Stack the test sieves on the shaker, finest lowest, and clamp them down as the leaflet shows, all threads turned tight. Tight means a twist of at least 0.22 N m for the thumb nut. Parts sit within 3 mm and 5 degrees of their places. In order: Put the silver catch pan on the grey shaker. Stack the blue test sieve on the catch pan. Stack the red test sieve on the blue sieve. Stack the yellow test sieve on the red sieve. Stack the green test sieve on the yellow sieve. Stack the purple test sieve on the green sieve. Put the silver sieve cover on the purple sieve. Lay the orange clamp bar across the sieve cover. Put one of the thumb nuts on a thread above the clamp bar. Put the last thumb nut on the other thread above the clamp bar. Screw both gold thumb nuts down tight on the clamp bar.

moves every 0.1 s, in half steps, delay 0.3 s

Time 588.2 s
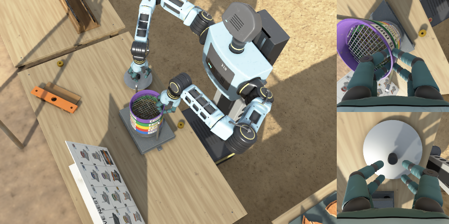C562 R489852486500600500587500548037t518474631i519527631m481527631r481473631e505776558 L518808417478597504596523485000t519504630i519492631m481492630r481505630e587764363

R502516501t500511500i500489500m500488500r500512500e497520498 L504516500498500499500t500490495i500522488m500520489r500484491
R503510499 L504510500t501500500i500499500m500499500r500499500
Rt500511500i500489500m500488500r500512500 L504502500t500502500i500498500m500498500r500502500
R502502501t501500500i500498500m500498499r500502499 Lt500503500i500496500m500496500r500503500
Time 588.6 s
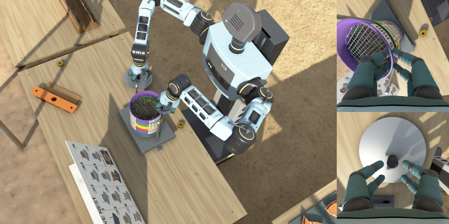C562 R489856486500600500587500548037t518474631i519527631m481527631r481473631e505779558 L518811417478597504596523485000t518505630i519493631m481492630r481505630e587765363

Rt500509495i500485493m500486493r500514493 Lt500510500i500491499m500491500r500510500
Rt500518491i500471485m500474485r500526485 Lt500512500i500490499m500490500r500512500
Rt500523488i500466480m500469481r500531481 Lt500508500i500494499m500494500r500509500
Rm500479486r500521486 Lt500503501i500498500m500499500r500504501
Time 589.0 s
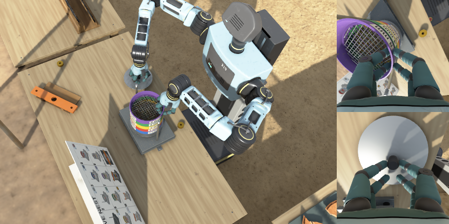C562 R489857486500600500587500548021t518482631i519519631m481515631r481485631e504779558 L518811417478598503596522485003t519508630i519489632m481488631r481508630e586764363

R503498499t500524488i500465479m500477485r500523485 Lm500501500
R504476498t500524489m500478486 L505478499500492500500t500507500i500494500m500495500r500507500
R504436493 L508440498501480498500t500507500i500494500m500494500r500507500
R505392482 L537420491502452497500
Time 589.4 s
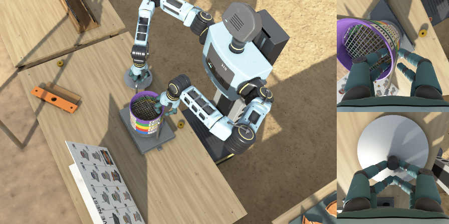C562 R489857486500600500587500548017t518484629i519517630m481505626r481495626e504779558 L518811417478598503596522485020t519517631i519482631m481482631r481518631e586764363

R509358468 L585430479501416494500
R513340452e493440464 L632458467501384489500r500501500e577462482
R515330442503498499500e491430451 L658484457502366488500e596474472
R515326437e492424440 L655522462505358487500e594488473
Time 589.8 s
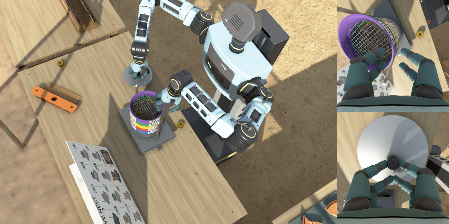C562 R489844484500600499588500548017t518484630i519517630m481505626r481495626e505776558 L523802416480598499598520506032t519524631i519476631m481476631r481524631e589760363

R515326437e495424435 L630568477507356488500e568506477
R514330434e499424428 L584612502510354490500e524516486
R517334429e503424419 L533640523512354491500e473520499
R519356410e504428401 L493656540513354494500e434524511
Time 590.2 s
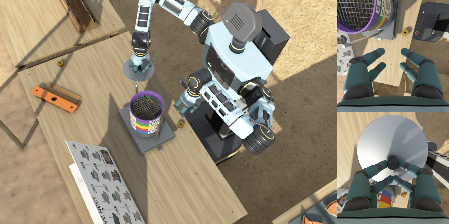C562 R491818475500600500587500549017t518484630i519517630m481505626r481495626e504765550 L546803409489599491569514571032t519524631i519476631m481476631r481524631e604757359

R526390381e504436376 L472662546514356496500e414530518
R532430355e507450354 L464662546512358502500
R536464336e513466339 L466658543511366504500
R537486326 L476638535509392505500
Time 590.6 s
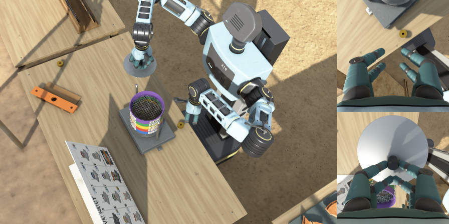C562 R493794461500600501587499549017t518484630i519517630m481505626r481495626e504753535 L548827414500600493497507600032t519524631i519476631m481476631r481524631e596760360

R539496322 L484606523506430506500
R537512334 L495570513
R533534358 L499538506
R523552398
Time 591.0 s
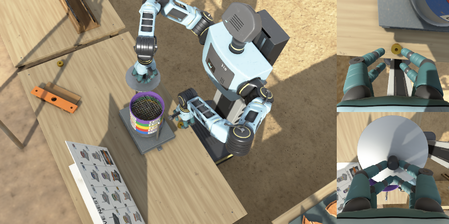C562 R498789435501600502587498549017t518484630i519517630m481505626r481495626e507749509 L543849420502600499439502579032t519524631i519476631m481476631r481524631e585767363

R515560442
R507550476
R500532496
R499514502
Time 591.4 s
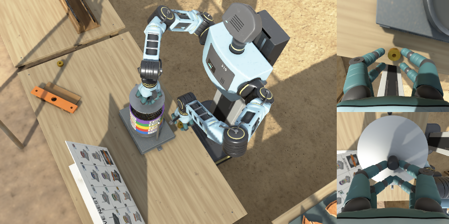C562 R502796416501600502587498549017t518484630i519517630m481505626r481495626e512753490 L543854420500600500434501575032t519524631i519476631m481476631r481524631e583769363

hold
hold
hold
hold
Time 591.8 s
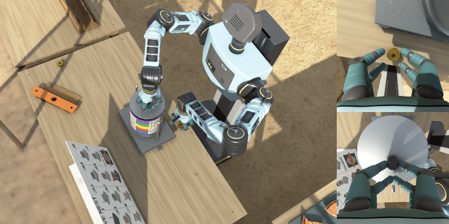C562 R502800415500600501587499549017t518484630i519517630m481505626r481495626e512754490 L543854420500600500434500575032t519524631i519476631m481476631r481524631e583769363

hold
L501498503
R501498505 L500498504
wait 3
R501498503
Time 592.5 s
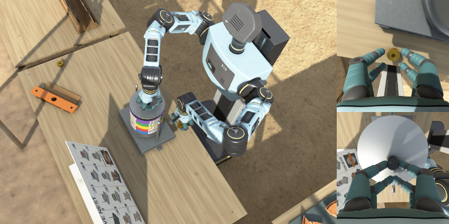C562 R502800415500600501587499549017t518484630i519517630m481505626r481495626e511754490 L543854421500600500434500575032t519524631i519476631m481476631r481524631e583769363

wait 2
R502502504502500497500t500520492i500468482m500481489r500519489
R503506502504500493500t500518493i500471485m500484491r500516491 L502500501
R503510502504500493500t500516493i500473486m500486492r500514492 L502504501
R502510501t500516494i500474488m500487493r500513493 L501510503500502500500
R497508501t500515494i500476488m500488494r500512494 L501518503
